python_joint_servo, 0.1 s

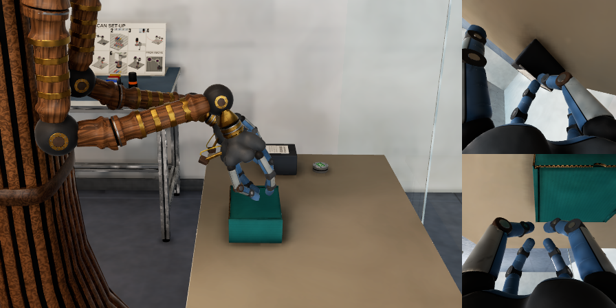R joints 3 -9 -22 112 -11 -79 -28, 559 -93 964, 42 0 -91, 63 71 30, 34, tips 0 -27 179, 26 0 179, 0 27 179, -27 0 179. L joints 7 -18 21 93 51 -33 -56, 556 438 881, 82 1 -57, -57 -1 -82, 0, tips 0 9 178, 125 0 173, 0 -9 179, -123 0 174. Torso joints 639. Base. Camera 518 -1684 1702, -3 93 -37, 100 3 0
right.servo_j([0.045, -0.159, -0.377, 1.946, -0.190, -1.381, -0.484])
right.gripper.move(0.034)
right.move_thumb(0.000, -0.027, 0.179)
right.move_index(0.026, 0.000, 0.179)
right.move_middle(0.000, 0.027, 0.179)
right.move_ring(-0.027, 0.000, 0.179)
left.servo_j([0.122, -0.306, 0.366, 1.625, 0.890, -0.580, -0.985])
left.gripper.move(0.000)
left.move_thumb(0.000, 0.009, 0.178)
left.move_index(0.125, 0.000, 0.173)
left.move_middle(0.000, -0.009, 0.179)
left.move_ring(-0.123, 0.000, 0.174)
torso.move(0.639)
base.move(0.000, 0.000, 0.000)

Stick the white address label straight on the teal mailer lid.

right.move_ring(-0.026, 0.000, 0.179)
left.servo_j([0.126, -0.308, 0.364, 1.636, 0.875, -0.589, -0.970])
left.move_thumb(0.000, 0.001, 0.173)
left.move_index(0.122, 0.000, 0.175)
left.move_middle(0.000, 0.006, 0.170)
left.move_ring(-0.122, 0.000, 0.175)
